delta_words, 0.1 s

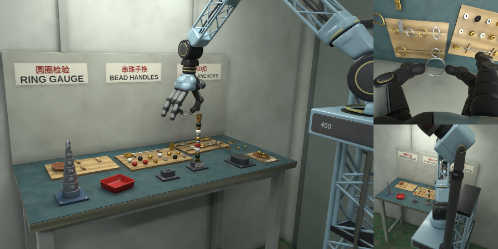R 6 268 1421, -4 100 4, -78 0 -63, 44, tips 0 -36 159, 30 100 175, 0 32 160, -30 103 173. Base. Camera 1257, 1 22 98, 100 -3 0

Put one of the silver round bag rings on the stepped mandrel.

R left 28 up 26 near 46 tipaway 1 tipleft 1 close 15t500503498i500499501m500494498r500495502 B500500500
